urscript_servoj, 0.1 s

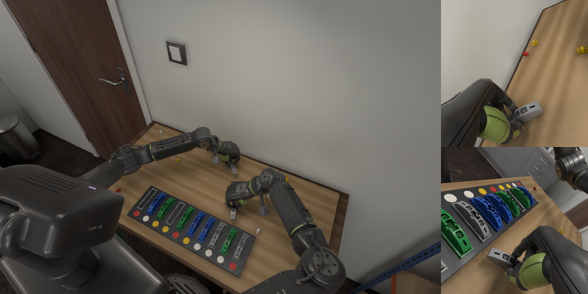R joints 80 31 -93 81 122 -67 -77, 455 -56 58, -2 5 -100, -45 89 5, 2, tips 15 35 125, 16 61 125, 6 44 72, -10 40 64, -21 39 58. L joints 59 23 -57 77 52 -61 9, 616 68 58, 3 -3 -100, -83 56 -4, 3, tips 15 -34 125, 15 -61 125, 6 -44 74, -10 -40 66, -21 -39 59. Torso joints 390. Base. Camera 78 -280 883, 53 40 -74, 59 -80 -1
servoj([1.3991, 0.5377, -1.6225, 1.4182, 2.1278, -1.1674, -1.3466]) # right
rq_move(248) # right
set_thumb([0.015, 0.035, 0.125]) # right
set_index([0.016, 0.061, 0.125]) # right
set_middle([0.006, 0.044, 0.072]) # right
set_ring([-0.010, 0.040, 0.064]) # right
set_little([-0.021, 0.039, 0.058]) # right
servoj([1.0380, 0.4029, -0.9925, 1.3380, 0.9134, -1.0726, 0.1575]) # left
rq_move(246) # left
set_thumb([0.015, -0.034, 0.125]) # left
set_index([0.015, -0.061, 0.125]) # left
set_middle([0.006, -0.044, 0.074]) # left
set_ring([-0.010, -0.040, 0.066]) # left
set_little([-0.021, -0.039, 0.059]) # left
set_torso([0.390])
set_base([0.000, 0.000, 0.0000])

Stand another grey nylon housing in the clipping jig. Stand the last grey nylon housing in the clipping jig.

servoj([1.4414, 0.5537, -1.6072, 1.5103, 2.1158, -1.1353, -1.2295]) # right
rq_move(255) # right
set_thumb([0.017, 0.052, 0.118]) # right
set_index([0.019, 0.044, 0.119]) # right
set_middle([0.006, 0.044, 0.069]) # right
set_ring([-0.010, 0.040, 0.061]) # right
set_little([-0.020, 0.039, 0.056]) # right
servoj([1.0456, 0.4955, -0.9707, 1.4784, 1.0041, -1.1341, 0.1116]) # left
rq_move(255) # left
set_thumb([0.017, -0.051, 0.119]) # left
set_index([0.018, -0.046, 0.119]) # left
set_middle([0.006, -0.043, 0.071]) # left
set_ring([-0.010, -0.040, 0.063]) # left
set_little([-0.020, -0.040, 0.056]) # left
set_base([0.000, 0.000, 0.0002])
